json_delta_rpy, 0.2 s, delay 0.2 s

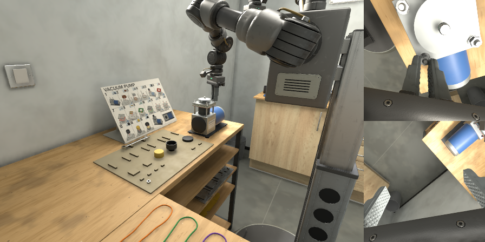R 337 -302 532, 0 0 -100, 53 85 1, 110. L 435 -86 194, 0 0 -100, 81 -59 0, 12. Base. Camera -8 886 444, 53 -78 -34, -83 -56 0

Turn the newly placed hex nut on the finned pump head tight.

{"left": {"position": {"x": -0.5, "y": 2.0, "z": -0.1}, "rotation": {"roll": 0.0, "pitch": 0.0, "yaw": -22.4}, "grip": 0.07}}
